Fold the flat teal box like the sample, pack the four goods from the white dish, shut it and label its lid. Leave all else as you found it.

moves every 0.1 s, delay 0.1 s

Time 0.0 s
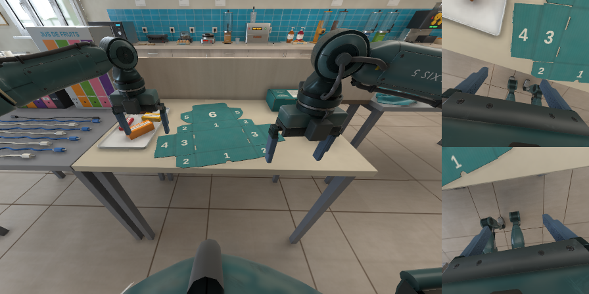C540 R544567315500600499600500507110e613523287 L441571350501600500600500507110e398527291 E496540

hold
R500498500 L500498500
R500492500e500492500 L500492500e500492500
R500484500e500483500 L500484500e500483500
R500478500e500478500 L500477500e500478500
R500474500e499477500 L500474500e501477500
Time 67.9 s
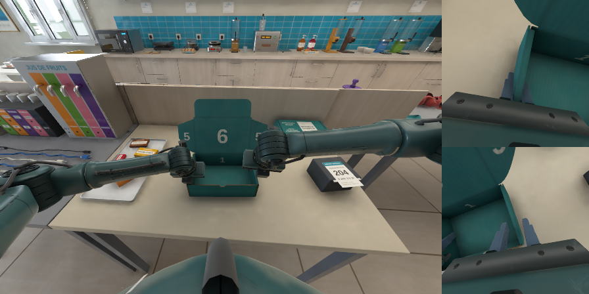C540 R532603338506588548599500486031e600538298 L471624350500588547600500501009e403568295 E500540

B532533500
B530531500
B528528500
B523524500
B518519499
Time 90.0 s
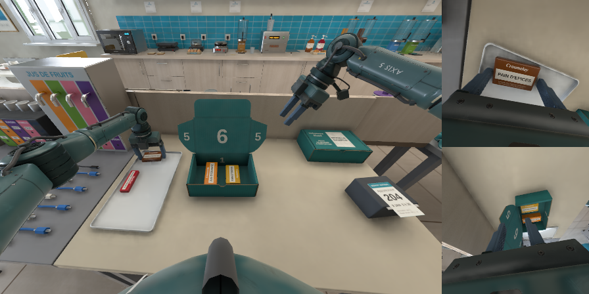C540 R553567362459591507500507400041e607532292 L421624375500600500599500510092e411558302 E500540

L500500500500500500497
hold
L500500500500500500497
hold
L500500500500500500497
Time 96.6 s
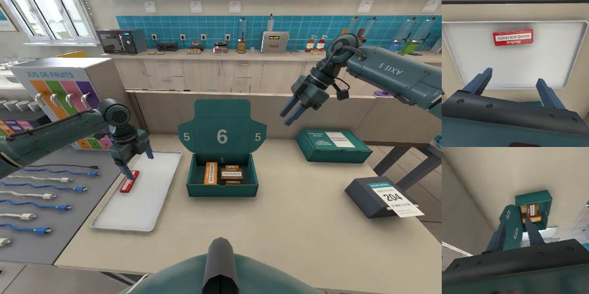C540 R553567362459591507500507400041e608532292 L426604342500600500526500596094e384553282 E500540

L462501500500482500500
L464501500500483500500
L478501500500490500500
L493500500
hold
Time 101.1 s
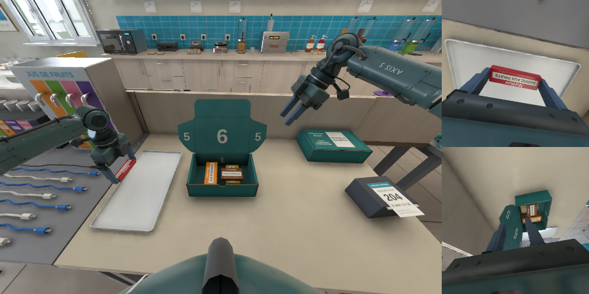C540 R553567362459591507500507400041e608532292 L413606343500600500518500598100e380552277 E500540

L532494500500519500500
L534498500500519500500
L534500500500519500500
L534501500500518500500e513500515
L534500500500518500500e514497516
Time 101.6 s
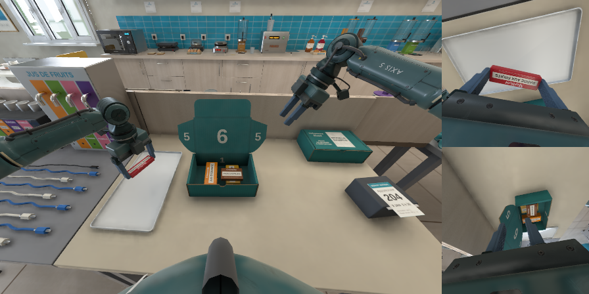C540 R553567362459591507500507400041e608532291 L431603343500600500552500585100e386553285 E500540

L534500500499519500500e516501516
L534500500500519499500e517502516
L533500500500519500500
L533499500500519500500
L534500500500518500500
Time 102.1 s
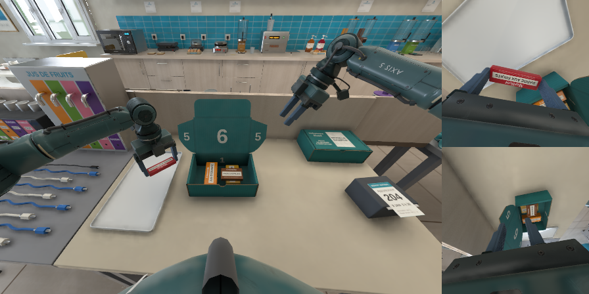C540 R553567362459591507500507400041e608532292 L448603343500600500577500564100e394553292 E500540

L534500500500518500500
L534500500500519500500
L533500500500519500500
L534500500500519500500
L534500501500519500500
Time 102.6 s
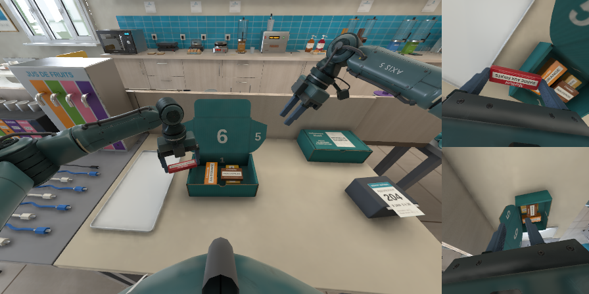C540 R553567362459591507500507400041e608532292 L469603343500600500596500529100e409554302 E500540

L534500502501518500500
L536500505501515499500e529495512
L537503507500512499500
L531517508500507500500
L522531507
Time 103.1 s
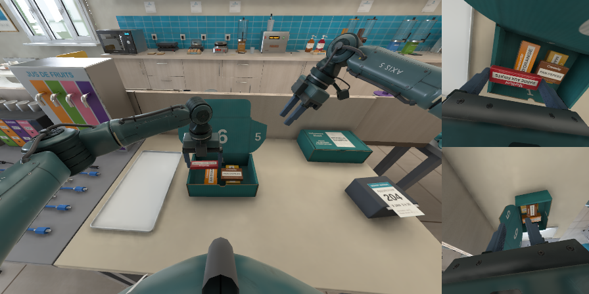C540 R553567362459591507500507400041e608532292 L486604345500600500600500502100e422553307 E500540

L511528504
L503517502
L500509500
L500505500
hold
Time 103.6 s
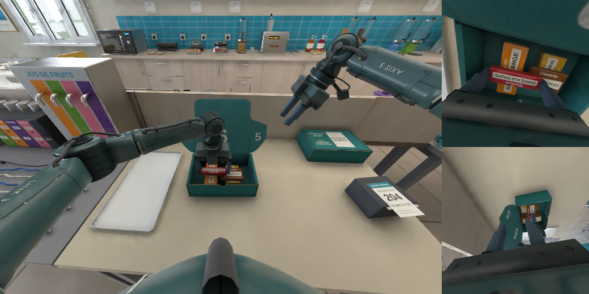C540 R553567362459591507500507400041e608532292 L493616347500600500600500500100e429559308 E500540

hold
L500500500500500500508
L500499500
L500497500
L499491500
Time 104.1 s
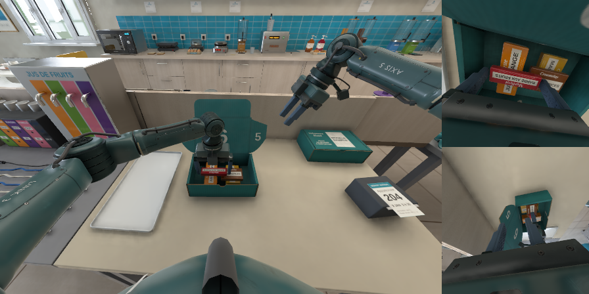C540 R553567362459591507500507400041e608532291 L493616347500600500600500500108e429559308 E500540

L497474500
L495459500500501500500
L490463498502507497500
L487476498504511495500
L490489499503508496500
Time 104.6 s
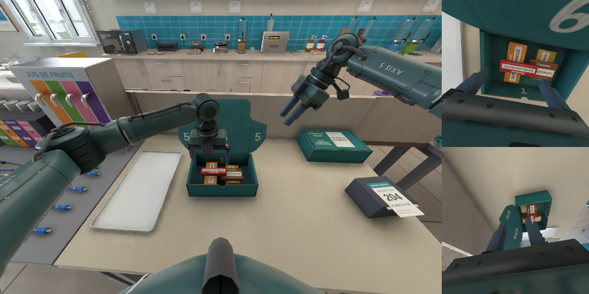C540 R553567362459591507500507400041e608532292 L489600347504600503599496491108e422553307 E500540

hold
hold
hold
hold
hold
L491495500502507497460e484496495
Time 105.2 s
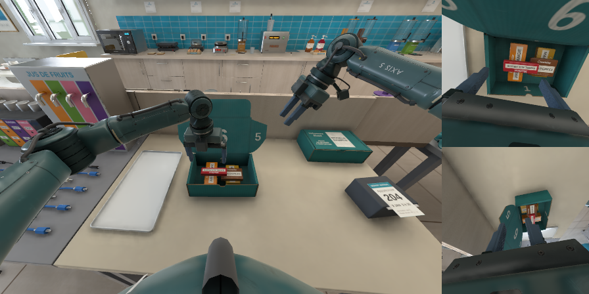C540 R553567362459591507500507400041e608532291 L488599346506600504599495488108e421553307 E500540

L481489499505514493460
L477487498506516492460
L479489498505516492460
L479489498505516492460
L478488498506516492463
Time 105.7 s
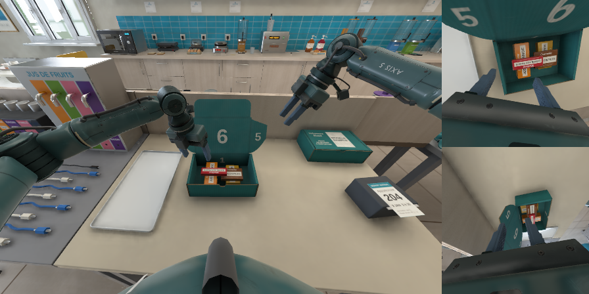C540 R553567362459591507500507400041e607532291 L478593346520597510591485462074e407552301 E500540

L478488498506516492500
L479488498505515492500
L479488499505515492500
L479489499506516492500
L478489498506516493500
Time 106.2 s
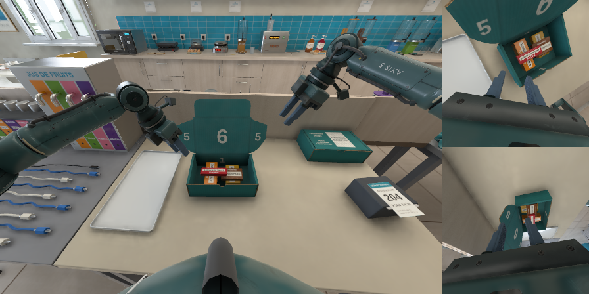C540 R553567362459591507500507400041e608532291 L466587345538592512573478435042e392553291 E500540

L478488498506516493500
L479488499506516492500
L479489501505516492500
L481490505505516492500
L484491512506516492500
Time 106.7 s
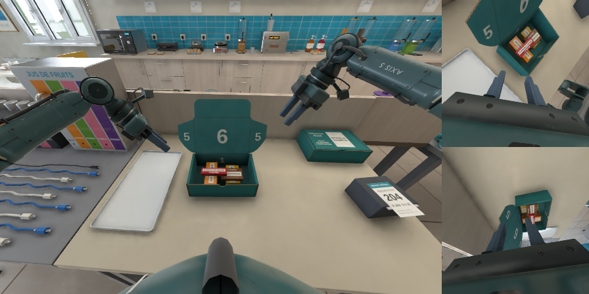C540 R553567362459591507500507400041e608532292 L454580345555583507546477414042e384554282 E500540

L490494518506516493500
R499501502 L495497523506516493500
R493506510497500500500 L499499525506516492500e518501519
R486511518495501500500 L500500525506515492500
R482513522494501500500 L500500528506514493500
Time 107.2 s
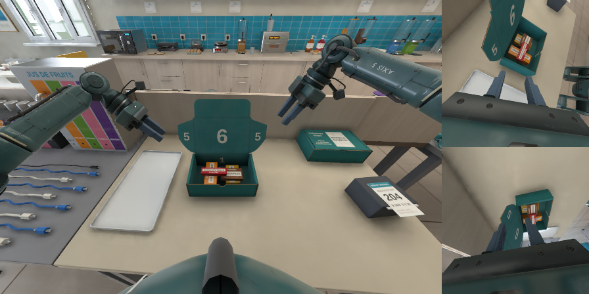C540 R551569365459591504499504400041e605532294 L450578356568574497515483403042e389555287 E500540

R482513521494500500500 L501500531505512495500
R484515516494500500500 L505504532503507497500
R485517512495500500500 L509509534
R486520508495501500500 L517517526
R487525503494501500500 L528527511
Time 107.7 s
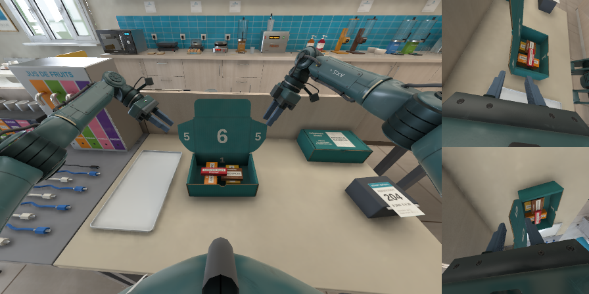C540 R542578374459591493499492400041e584536305 L454581373572568491499488401042e412552304 E500540

R490521500495500500500 L526527501
R495509499 L513513499
hold
L500500500
R500500501
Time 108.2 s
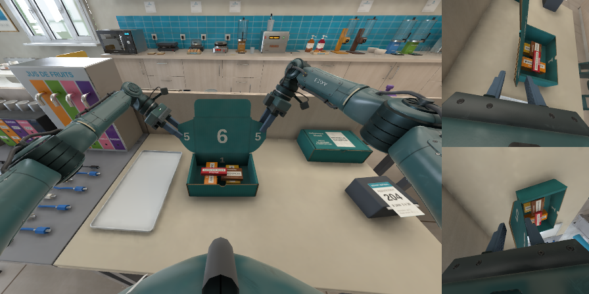C540 R539584374459591489499488401041e581538307 L461588373572569491500488401042e414556304 E500540

hold
hold
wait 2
R500499499
hold
hold
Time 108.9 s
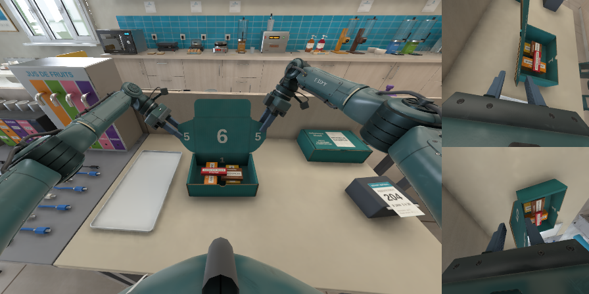C540 R539584374459591489499488401041e581538307 L461589373572569491500488401042e414556304 E500540

hold
R499502500500500500468 L502501500500501500460
R498504500 L503503500500501500460
R498505500 L504504500500500500462
R498504499500501500500 L502503500
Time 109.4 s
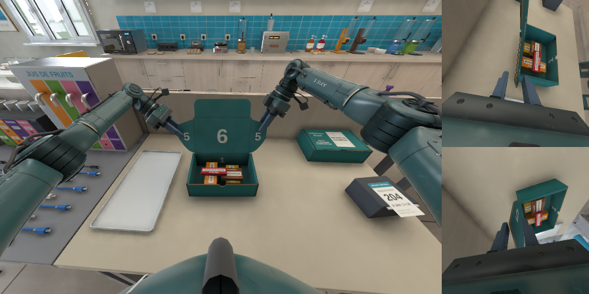C540 R538585374459591489499488401019e581539307 L462590373572569491499488401020e415557304 E500540

R499502499500503499500 L501501500
R500501499500506498500 L500500499500499500500
R500501498500511497500 L500503499501492502500e480505490
R500499496500516497500 L500504496500486502500
R499498493500518498500 L500504493500483502500
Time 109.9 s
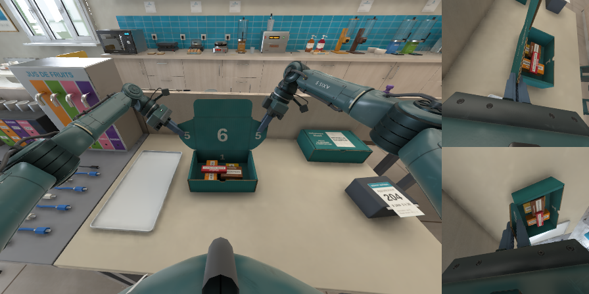C540 R538585372461592495485488402007e585539306 L463589372572569496506488401002e411557303 E500540

R499499493500519498500 L501503492500482503500
R499499493500519498500 L501503493500482503500
R498498493500518498500 L502503492500483502500
R497498492500518498500 L502503492500483502500
R497498492500518498500 L503503492499483503500
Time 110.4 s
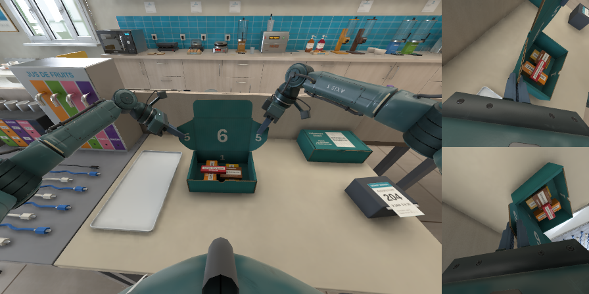C540 R537585368466594508452490413008e595536301 L463588369567572520538490408002e396561292 E500540

R496498492500518498500 L504502492498483503500
R496498493501519498500 L504502491499483503500
R495498493501519498500e504488496 L504502491499483503500e490492493
R495498492500519498500 L504502491498483502500
R495498492500518498500 L505501491498484502500
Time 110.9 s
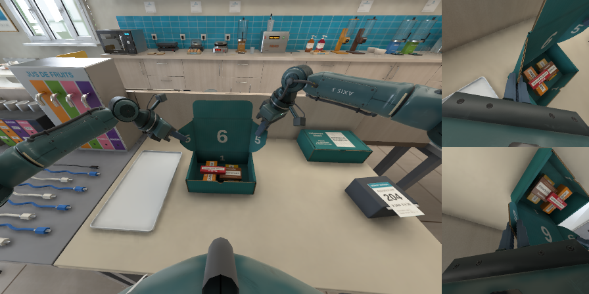C540 R535584364474595520424493435008e600532297 L465588365554574540566492426002e389559286 E500540

R495498493500518498500 L505501491499484503500
R495498493500519498500 L506501492499484503500
R495498493500519498500 L506501492499484502500
R494499493500519499500 L506501492499484502500
R493499493501518499500 L506501493499483502500
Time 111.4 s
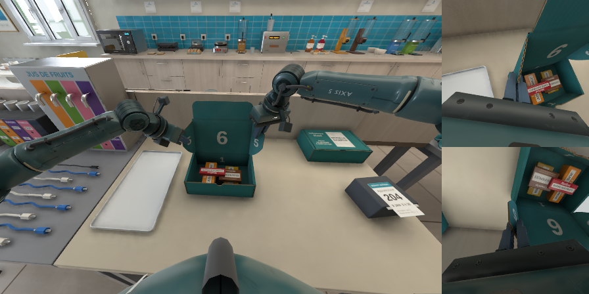C540 R533583360486595527406496465008e599527297 L468588360536576554587495450002e389558286 E500540

R494500494502518498500 L507502493501483502500
R494501494504519498500 L507502493503484501500
R493501494505519498500 L507503494504484501500
R493501494505518499500 L507503494505484500500
R493502494506518499500 L507503494505484500500e518504512
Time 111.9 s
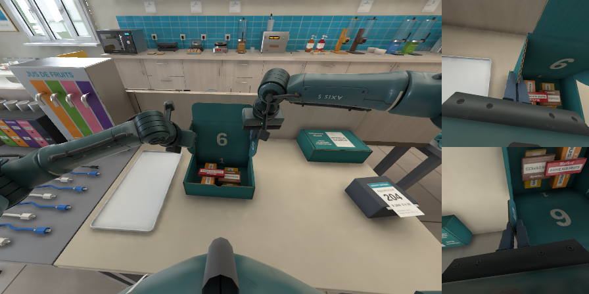C540 R530583356500593536400500499007e595524299 L471588357514573567598500481002e395560291 E500540

R493502495506519500500 L507503495505483500500
R493502495506519500500 L507503496505484499500
R494503495506517500500 L507504495506485499500
R496505492510511500500 L505506493510491499500
R499508489515504500500e500497499 L503508490514498499500
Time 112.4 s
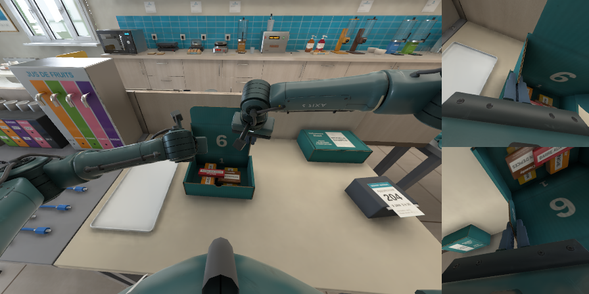C540 R526585353513588545405498531007e588522301 L474590355492563577599499511002e405564297 E500540

R501509487517500500500 L501509489515501500500
R501509488517498499500 L501509489515502501500
R500509490514497499500 L501508491512503501500
R500507493510497499500 L500507494509503502500
R500506494509497499500 L500506495508503502500e496503496
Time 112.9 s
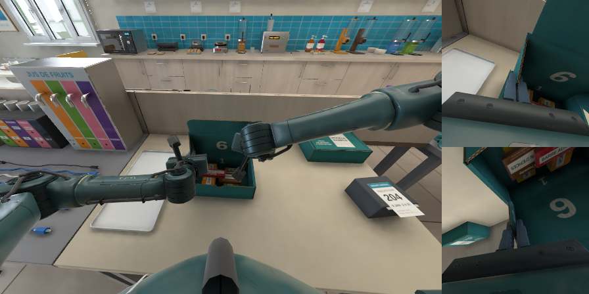C540 R526589347513572569404490528007e589523301 L474594350493540592599496509002e403572293 E500540

R501507494509496498500 L500507495509503502500
R501509494511494497500 L500508495511503503500
R501510493513492495500 L500510494513504503500
R500507495509494497500 L500507496509503503500
hold
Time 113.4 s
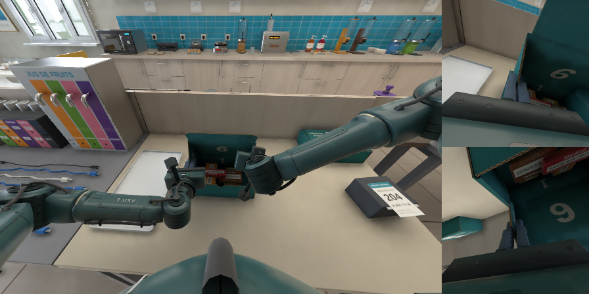C540 R527593343508556583402492515007e589527303 L473597347498519598600497503002e401575289 E500540

hold
R499494497500496497540e500490498
R499487492500492494540
R501479487499489493540
R504476485498487492533 L500501500
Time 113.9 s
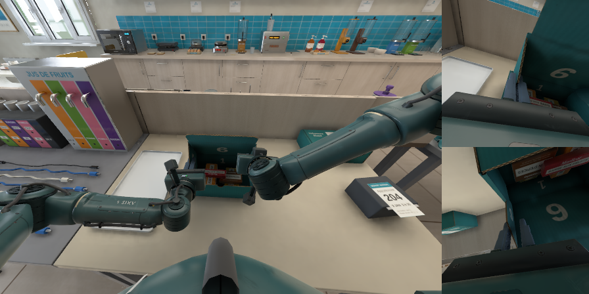C540 R527590340504555584400497507024e589524302 L473598347499519598600497502002e401576289 E500540

R506482491497486490500
R507491499497486490500e518482482
R507495502497485490500
R506495502497485490500e521495483
R506495502497485490500e522503484
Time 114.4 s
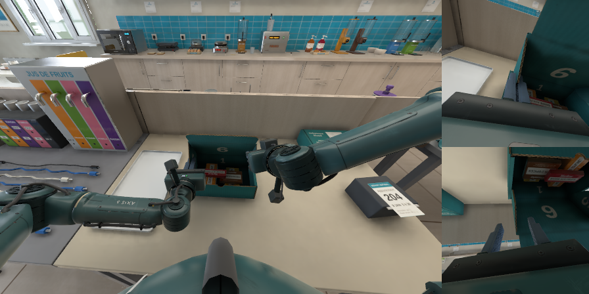C540 R530583338491559580403515479052e599514292 L473598347499519598600498502002e401576289 E500540

R507496502498485490500e523504483
R507496502498485490500e522507483
R507496502497485490500e521509484
R507495502497485490500e516503484
R507495502497485490500
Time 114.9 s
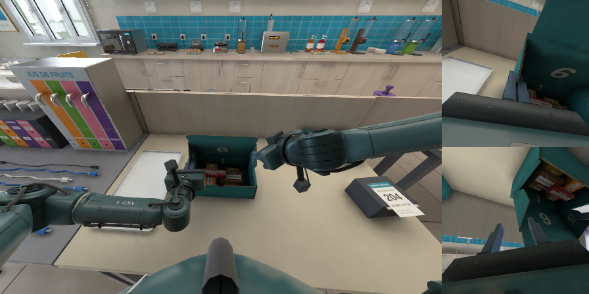C540 R533580339481566573418529452052e611517283 L473598347499519598600498502002e400576289 E500540

R506494503495485490500e507493487
R505492506493486490500e505494491
R504490507492486491500
R503489507491486491500
R503489508491486491500
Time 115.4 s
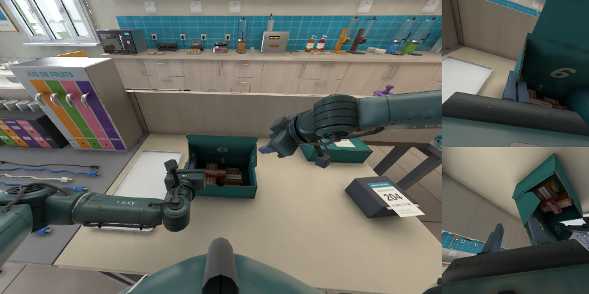C540 R536575341475577558440535428052e615513277 L473598347499519598600498502002e400576289 E500540

R503489508491487491500
R504489508491487491500
R504489508491486491500
R504489507491486491500
R502489507491486491500
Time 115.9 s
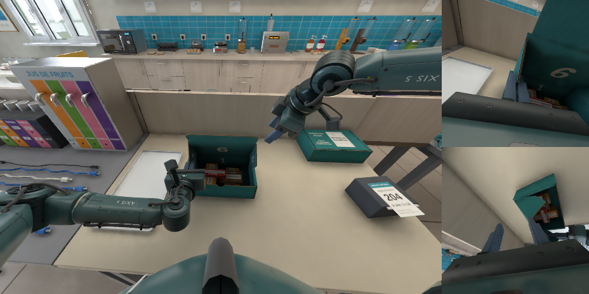C540 R538569346477589538466529411052e610508279 L473598347499519598600498502002e400576289 E500540

R492491506490488490500
R481494505489490490500
R470495503488491490500
R465497502488493489500
R463497502488493489500e442494526
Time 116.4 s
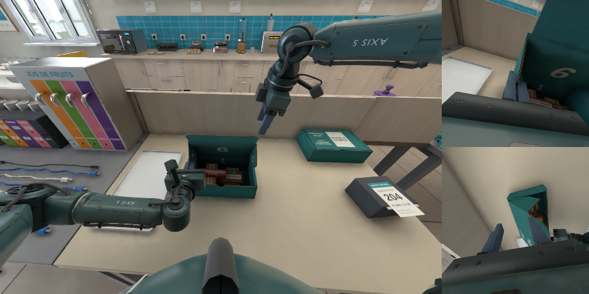C540 R529565349488598514490513401052e595505290 L473598347499519598600498502002e400576289 E500540

R464499500488493490500
R472507491493496494500
R481517482498499498500
R491525482
R497530488
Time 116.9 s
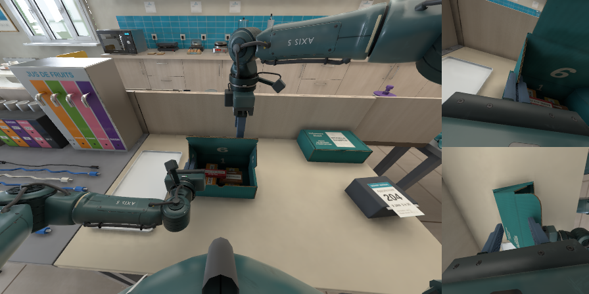C540 R514569344500600500498500400052e573504299 L473598347499518598600498502002e400576289 E500540

R499533497
R500530506
R500523510
R500517511
R500510509
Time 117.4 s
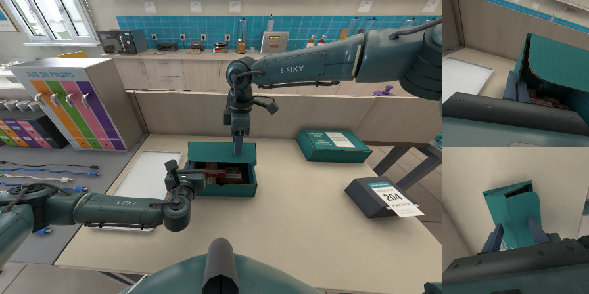C540 R513582344500600499499499400053e573510302 L473598347498518598600498502002e401576289 E500540

hold
hold
hold
R500502503501501501476
R500503503
hold
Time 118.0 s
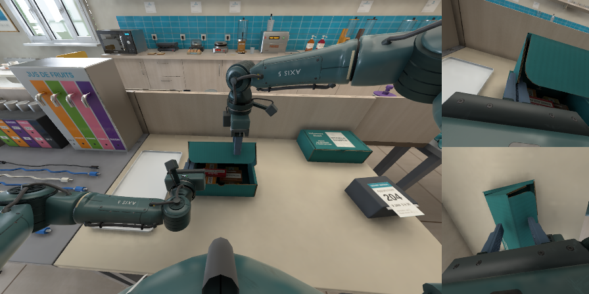C540 R514583345500600499498499400051e573511303 L473598347498518598600498503002e401576289 E500540

R500503502
R500503500501500500500 L502500499499501499500
R500503500
hold
hold
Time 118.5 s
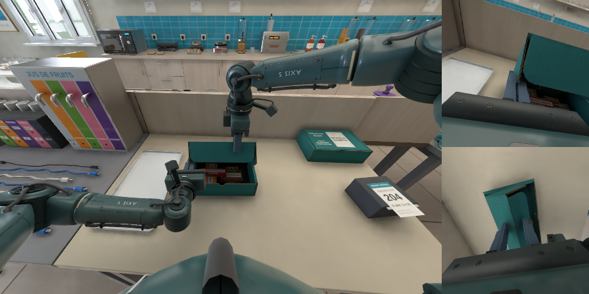C540 R514583345500600500498500400030e573511303 L473598347497518598600499503002e401576289 E500540

L501500498499501499514
L501500494
L501499482
L499499471499500500500e498504496
L498498467e498504496
L493497472e494503493
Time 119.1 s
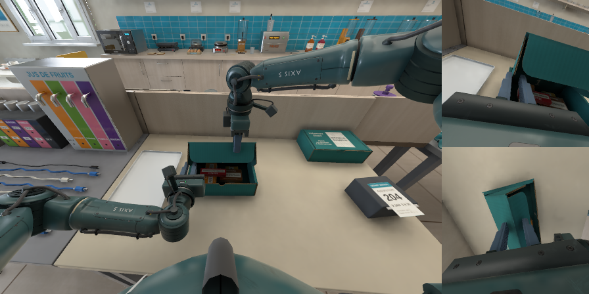C540 R513583345500600500498500400030e573511303 L473597337498519598600498502016e400578287 E500540

L475496485e476492485
R500503500501500500500e499497499 L461496498499501501500e461479476
R500508495506500500500 L470496504496506504500e462472477
R500514490511500500500 L487497505493511507500e471470483
R500517489514500500500 L494498505491514509500
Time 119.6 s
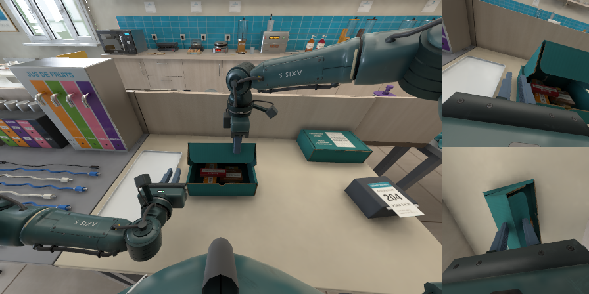C540 R514584344501600504498504400030e574509302 L461595332501521598600501498016e387570279 E500540

R501519490514500500500 L495499505491514509500
R501520490514501500500 L495499505491514509500
R501520491514501500500 L495499505491514510500
R501520493514500500500e494498500 L495499505491514510500
R501521494514500500500e496507504 L495499505491514510500
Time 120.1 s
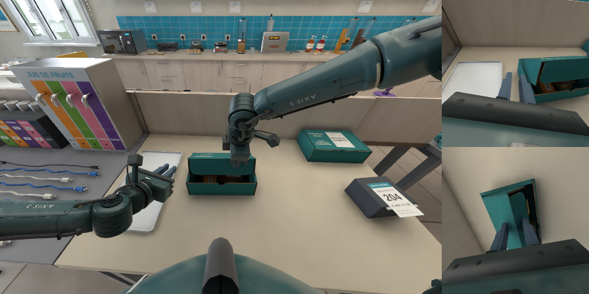C540 R513593338501595531498531405030e574503298 L458594335521540589594516471016e376556270 E500540

R501521495514500500500e493510507 L495499505491514509500
R501520496513500500500e493513509 L495499505491513508500
R500512497508500500500e497511507 L497499503494508505500
R500505499e500504502 L499500501498503502500
hold
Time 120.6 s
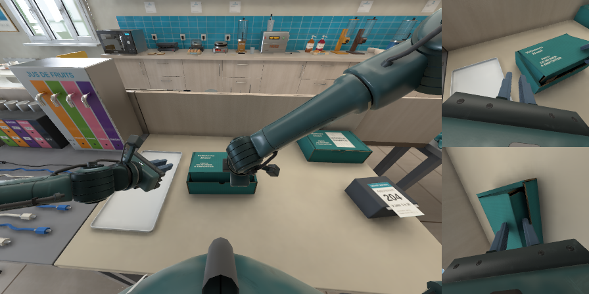C540 R513602334501585552499552415030e571508301 L456593337533556576582522447016e372546264 E500540

hold
hold
R501502499492500500523 L498500502496506504524
R501502497484500500500 L495499504492512509500
R500502497481500501500 L494498505491514510500
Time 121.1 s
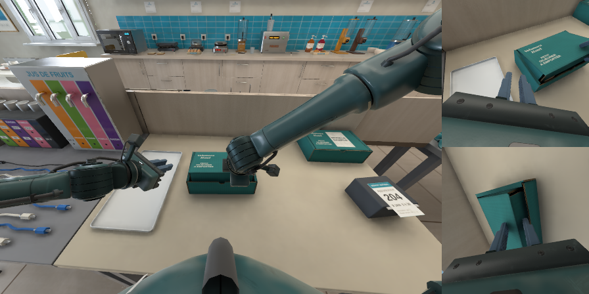C540 R513602334501588548499548412036e571507301 L455593337535559573579523444021e372544264 E500540

R499502496481500501500 L495499504491514509500
R499503496482500500500 L495499504491514509500
R500505496482500500500 L495498505491514510500
R500508497482500501500 L495498505490514510500
R500510498484500501500 L495499504491514509500
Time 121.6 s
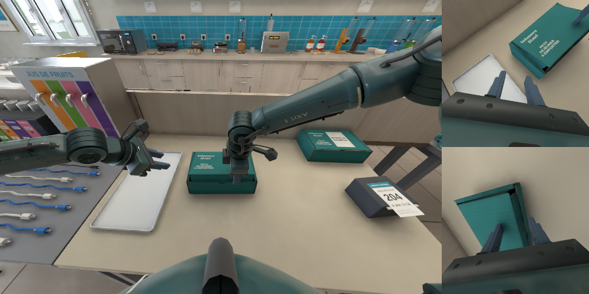C540 R513604332500599512498512401053e576515304 L452592340539578549554524419040e374535268 E500540

R500511498490500500500 L495499504491514509500
R500512499 L495499504491514510500
R500510499 L495498504491515510500
R500507499 L495498504491514509500e513491518
L497499502495508505500e509492511
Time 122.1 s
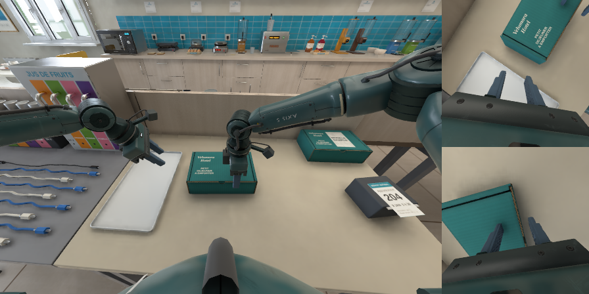C540 R513609332500600500498500400054e575519305 L450591342535590526529516406040e378532275 E500540

hold
L500500500
hold
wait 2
R500503500
R500505500
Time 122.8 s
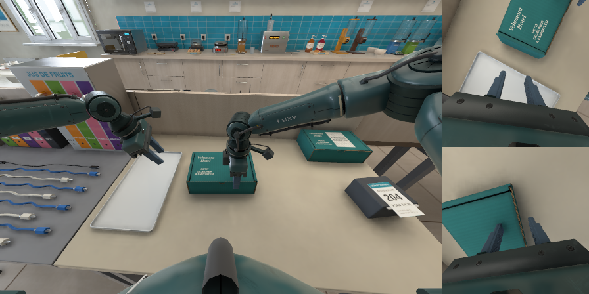C540 R513609332500600501498501400053e575520305 L449591343532593520522513403040e381530278 E500540

hold
hold
R500493499499500500493 L497500503496506504500
R504482498e505488495 L495499504492512508500
R521480495501500500500e520482488 L495498505490514510500
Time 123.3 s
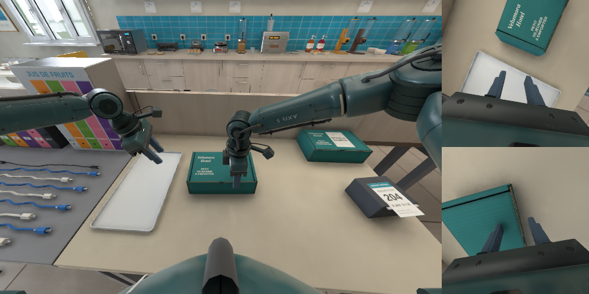C540 R513607331500600500498500400049e575519305 L448591343530594514515510402040e382529279 E500540

R539484490503499500500 L496498504491513509500
R547487488505499500500 L498499502495508505500
R548487488507499500500
R547487487508499500500e552500468 L499500500500500501500
R547487487508498500500e554513465
